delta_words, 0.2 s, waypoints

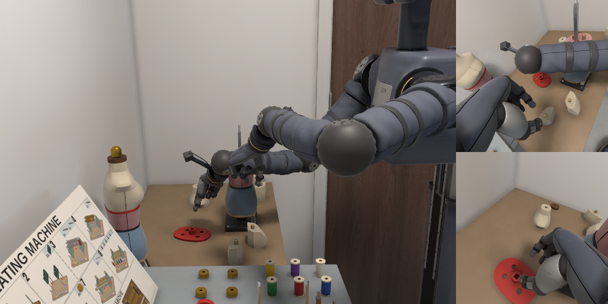R -121 569 1315, -41 91 1, -2 -1 100, 23, tips 15 21 125, 15 73 126, 7 44 75, -10 40 66, -21 39 59. L 50 418 1110, 15 97 20, 81 0 -59, 10, tips 14 -29 124, 15 -66 126, 6 -44 74, -10 -40 66, -21 -39 60. Base. Camera 680, -1 29 96, 100 3 0

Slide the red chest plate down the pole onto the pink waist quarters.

R left 1 down 27 near 4 tipnear 1 cw 7 tipleft 1 open 1t500500500i500500500m500500500r500500500l500500500 L right 0 close 1t500500500i500500500m500500500r500500500l499500499 B500500500
